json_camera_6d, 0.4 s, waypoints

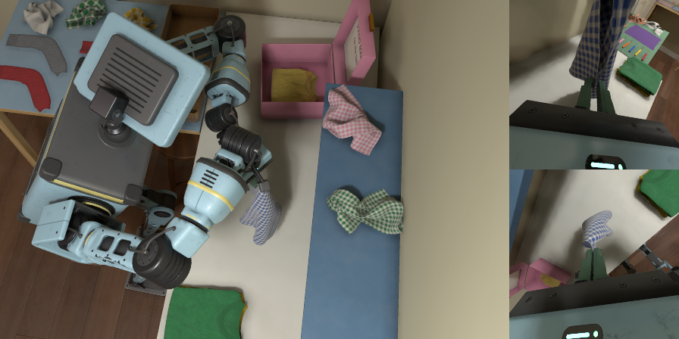R 2 32 1383, 15 43 89, -73 66 -19, 2. L -14 45 1531, 39 92 10, -90 40 -17, 12. Base. Camera 2399, -1 -44 -90
{"right": {"position": [0.002, 0.032, 1.383], "rotation": [0.670, 0.618, -0.413, -0.727, 0.659, -0.194], "gripper": 0.002}, "left": {"position": [-0.014, 0.045, 1.531], "rotation": [0.198, 0.026, -0.980, -0.901, 0.398, -0.172], "gripper": 0.012}, "base": [0.000, 0.000, 0.000]}

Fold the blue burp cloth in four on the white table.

{"right": {"position": [0.002, 0.032, 1.383], "rotation": [0.668, 0.619, -0.413, -0.728, 0.658, -0.193], "gripper": 0.001}, "left": {"position": [-0.013, 0.046, 1.531], "rotation": [0.198, 0.027, -0.980, -0.901, 0.398, -0.171], "gripper": 0.004}, "base": [0.000, 0.000, 0.000]}
